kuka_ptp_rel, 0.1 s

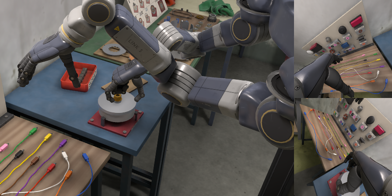R joints 49 54 -81 123 35 -89 42, 430 -112 173, 0 0 -100, 96 27 0, 40, tips 15 9 115, 15 85 116, 6 44 74, -10 40 66, -21 39 60. L joints -44 75 40 81 -48 -98 -13, 590 66 337, 0 0 -100, -100 0 0, 96, tips 15 12 123, 21 -106 124, 4 -106 125, -13 -107 122, -28 -104 102. Torso joints 622. Base. Camera 351 742 803, 1 -81 -58, -99 -8 9

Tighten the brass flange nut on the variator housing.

END
